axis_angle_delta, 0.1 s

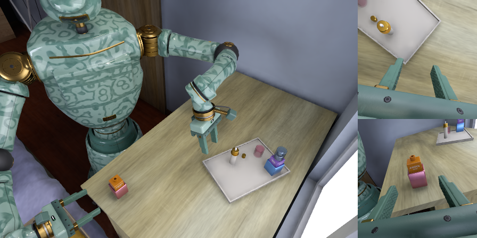R 532 -152 830, -30 93 -21, 95 30 0, 76. L 558 269 924, 26 10 -96, 46 -88 4, 52. Base. Camera 951 -36 1542, -63 30 -71, 43 90 0

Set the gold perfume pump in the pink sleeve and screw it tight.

right position: 0.0 0.0 0.0
left position: 0.9 5.0 -0.8; rotation: -0.23 0.34 0.91 17.0
base: 0.0 0.0 0.0
